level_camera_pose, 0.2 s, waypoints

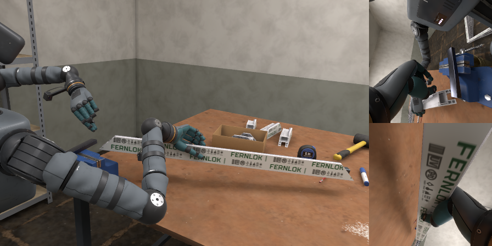R 67 408 974, 85 52 4, -5 2 100, 37, tips 18 16 125, 19 69 125, 5 68 125, -12 61 120, -28 65 110. L -288 329 959, 56 82 -8, -11 16 98, 6, tips 15 -32 124, 16 -62 125, 6 -44 74, -10 -40 66, -22 -39 60. Camera 526, 1 30 95, 100 -4 0
R517602493585552504495502600037t500500500i500500500m500500500r500500500l500500500 L428582490556582492489516598006t500500500i500500500m500500500r500500500l500500500

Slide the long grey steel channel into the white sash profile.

R521600497587549504494502600022t497544485i501474490m500485493r500499500 L426583487553585501474516595006t500500501i500499500r500500499l501500500
